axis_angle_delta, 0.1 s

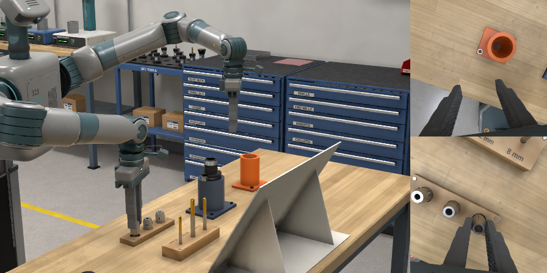R 512 -240 55, 0 0 -100, 0 -100 0, 23. L 651 302 188, 0 0 -100, 18 -98 0, 58. Camera 1177 -1826 792, -27 92 -28, 96 28 -1

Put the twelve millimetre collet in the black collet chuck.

right position: 0.8 1.5 4.7; gripper: 1.3
left position: 0.0 0.0 0.0; rotation: -0.01 -1.00 -0.03 0.1
